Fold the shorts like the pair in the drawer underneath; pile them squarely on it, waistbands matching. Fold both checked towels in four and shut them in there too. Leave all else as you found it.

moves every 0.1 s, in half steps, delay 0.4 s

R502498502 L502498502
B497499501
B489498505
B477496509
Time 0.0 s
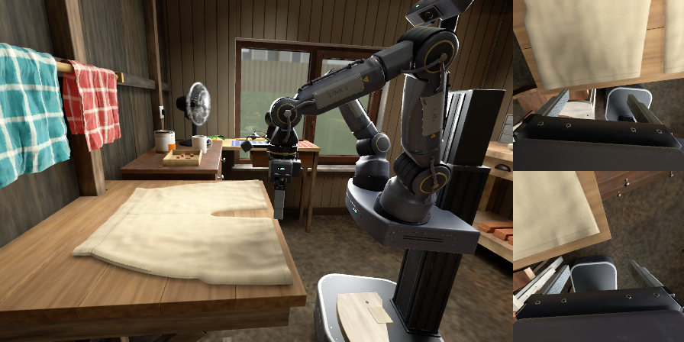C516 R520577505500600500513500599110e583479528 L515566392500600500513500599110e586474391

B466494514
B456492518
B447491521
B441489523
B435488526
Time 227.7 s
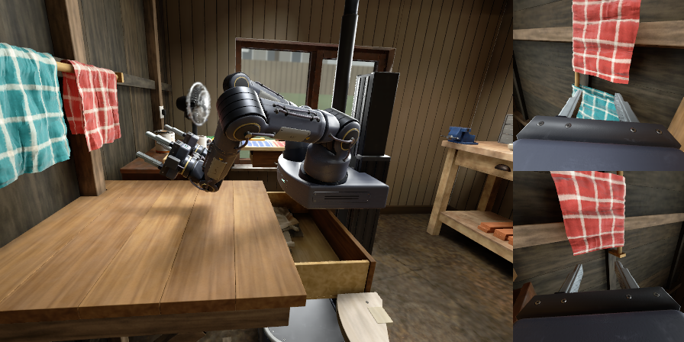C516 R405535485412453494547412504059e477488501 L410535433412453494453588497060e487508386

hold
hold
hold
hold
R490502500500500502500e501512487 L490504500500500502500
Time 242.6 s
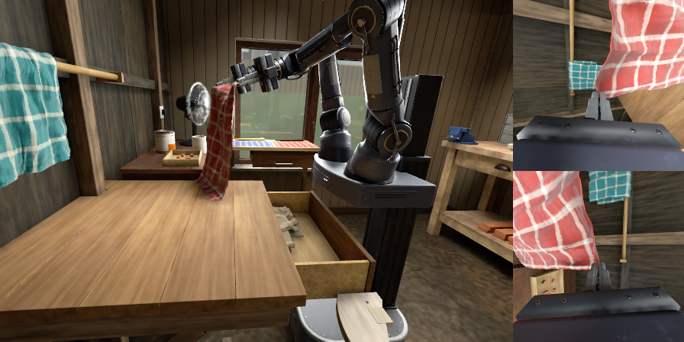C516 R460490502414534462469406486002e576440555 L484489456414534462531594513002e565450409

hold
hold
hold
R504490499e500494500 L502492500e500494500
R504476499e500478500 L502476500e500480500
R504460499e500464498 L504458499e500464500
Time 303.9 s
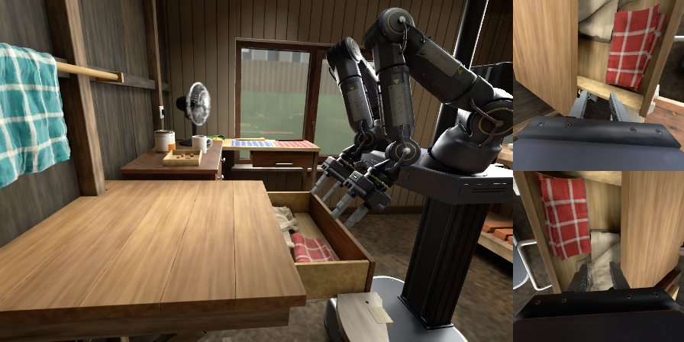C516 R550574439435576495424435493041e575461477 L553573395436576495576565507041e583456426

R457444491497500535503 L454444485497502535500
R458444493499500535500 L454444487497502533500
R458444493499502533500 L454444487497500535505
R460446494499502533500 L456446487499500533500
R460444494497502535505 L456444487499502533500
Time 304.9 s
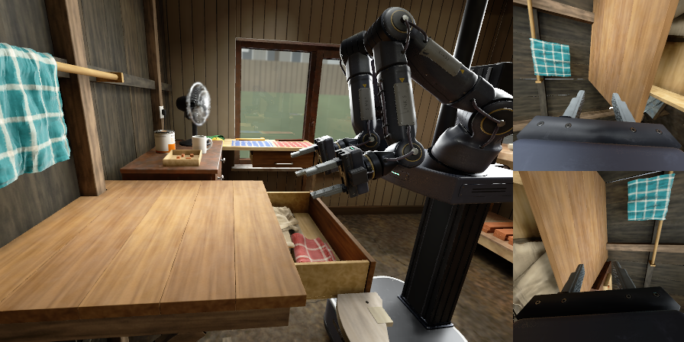C516 R527545434403524496476403497053e582459468 L528545387403524496524597503055e581458421

R464444494497500533500 L461442488497502533500
R462442496497500535500 L460442486499500535500
R464444496499502535505 L463444488499500535505
R466444495499502533500 L463444488499502533500
R466442493497502533500 L463442488497502533500
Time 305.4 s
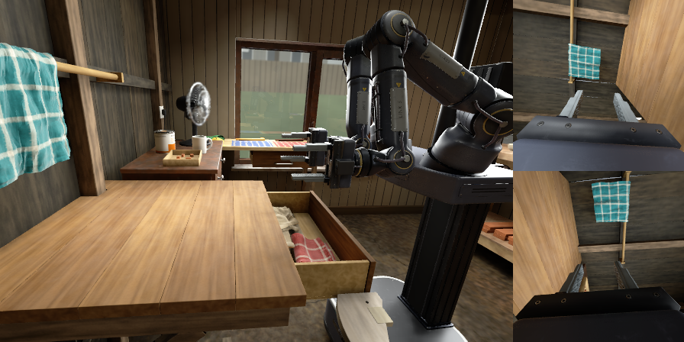C516 R516530432400493497507400499058e583462464 L516530383400494498494600502058e579461417

R466444495497502533500 L463442488497502533500
R466446495499502533503e505528476 L465446489499502533503
R475456497500500527500e506524478 L474456491500502527500
R485468497500500518500e501518487 L485470495500500518500
R494482501498500511500 L493482497498500511500
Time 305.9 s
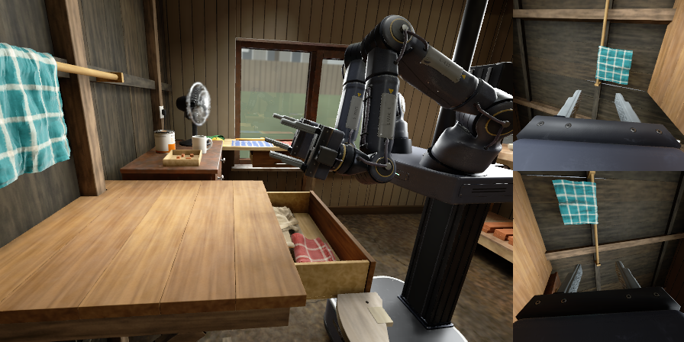C516 R506515430407463500537407500066e583467460 L506515379407464500464593501066e576466412

R498494502 L498494500
R502498502500500500500
L503498503
R502500502
R501508504e498510500 L503506503e497512507
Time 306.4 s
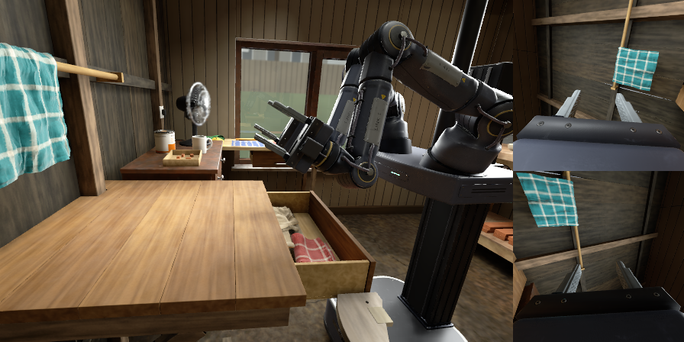C516 R502510429412452500548412500066e584470457 L502510378412453500453588500066e575469410

R501522504e498526500 L500520502e497526507
R503538503e498540500 L500538502e498542502
R502548502e498550498 L502548502e498550498
R502552502e497554497 L502552502e495554497
R502546502e498550498 L502546502e498550498
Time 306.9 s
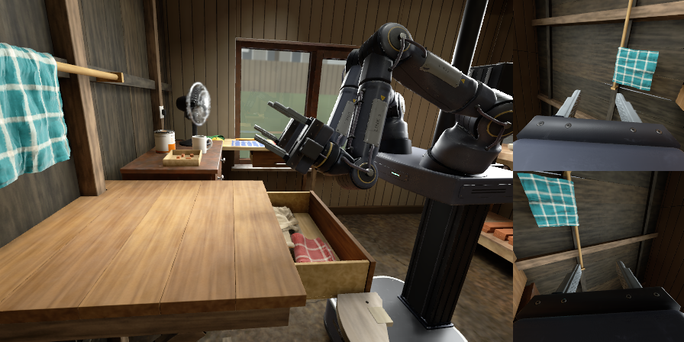C516 R502514430412453500547412500066e583473457 L502513378412453500453588500066e575471411

R502540502e498546500 L502540502e500544500
R502540502e498546500 L503540503e500544500
R502542502e498546500 L503542503e498546500
R500538502e498542500 L502538502e500542500
R501530504e500536502 L502530502e502536502
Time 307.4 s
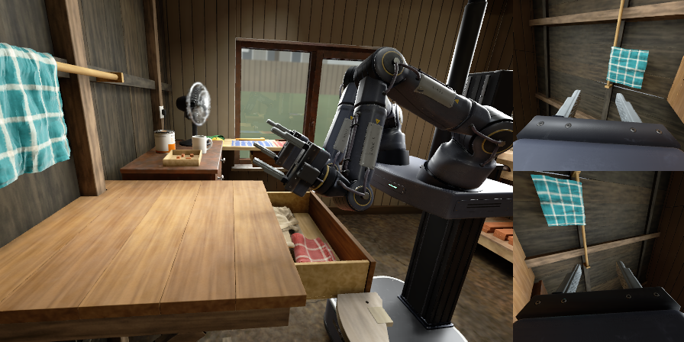C516 R503527429412452500548412500066e583485456 L502527378412453500453588500066e574484410

R503518503e503526503 L500518502e504524501
hold
R502498502
hold
hold
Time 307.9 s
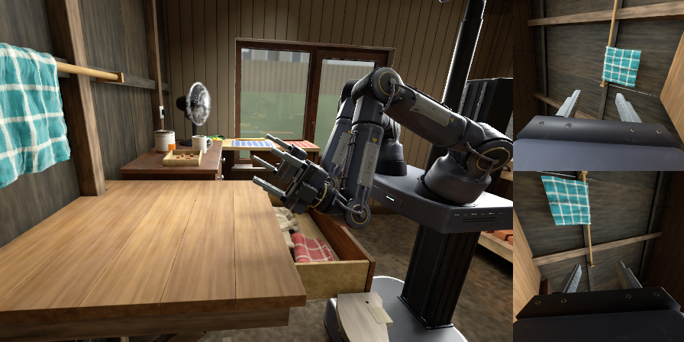C516 R503535430412452500548412500066e584495457 L502535378412453500453588501066e575494410

L502500502
B502500500
B509499501
B519499502
B530499504
B539499505
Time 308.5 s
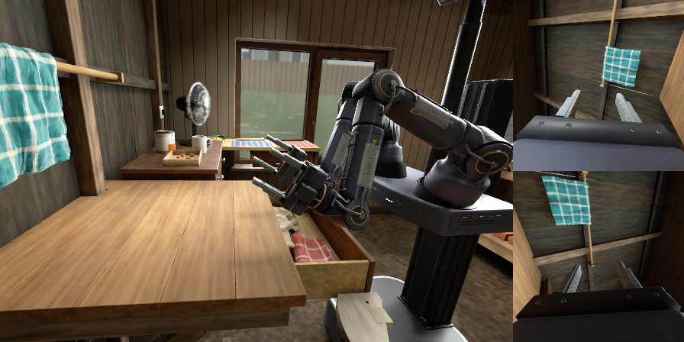C516 R503535430412452500548412500066e583495457 L502535378412453500453588500066e575494410

B548498506
B553497506
B560497507
B564498508
B567498508
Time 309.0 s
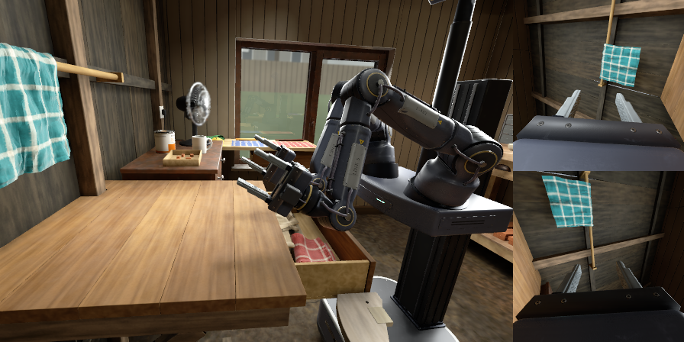C516 R489535426412453499547412500066e567495454 L489535375412453499453588500066e559494407

B567498508
B568497509
B566497508
B561497507
B555498507
